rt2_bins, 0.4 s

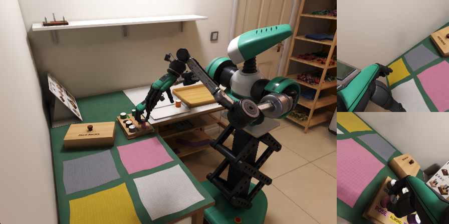R 491 -367 88, 1 0 -100, 100 -6 1, 18, tips 15 29 124, 23 61 125, 6 65 124, -10 43 56, -22 42 51. L 566 -4 375, 0 1 -100, -100 0 0, 96, tips 15 12 123, 21 -106 124, 4 -106 125, -13 -107 122, -28 -104 102. Base. Camera 992 795 815, -45 -76 -47, -86 50 0

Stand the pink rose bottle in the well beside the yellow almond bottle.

0 128 128 126 128 128 128 246 128 128 128 128 128 128 128 128 128 128 128 128 128 128 128 128 128 128 128 128 128 0 128 128 128 128 128 128 128 128 128 128 128 128 128 128 128 128 128 128
